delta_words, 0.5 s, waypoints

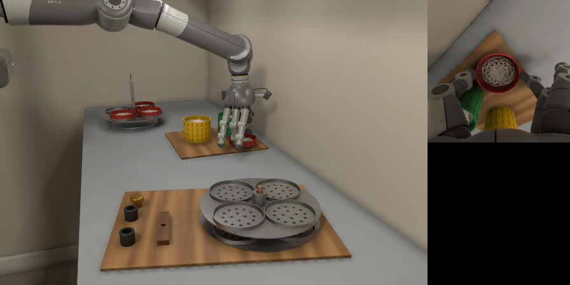R 95 392 1193, 6 100 -3, -41 0 -91, 92, tips 0 -61 176, 30 116 164, 0 55 178, -30 115 164. Base. Camera 434, 0 33 94, 100 1 0

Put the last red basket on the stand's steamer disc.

R left 17 up 62 near 16 ccw 10 close 15t500505501i500492506m500494500r500493505 B500500500
